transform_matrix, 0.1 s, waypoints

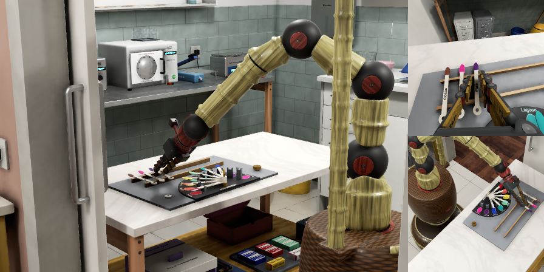R 666 265 50, 77 -5 -64, -6 -100 0, 21. Camera -992 1401 648, 76 -61 -24, -63 -78 -1
matrix: 0.641 -0.059 0.765 0.666 -0.036 -0.998 -0.046 0.265 0.767 0.002 -0.642 0.050; gripper: 0.021

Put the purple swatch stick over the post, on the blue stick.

matrix: 0.646 -0.058 0.761 0.666 -0.037 -0.998 -0.044 0.265 0.763 0.000 -0.647 0.044
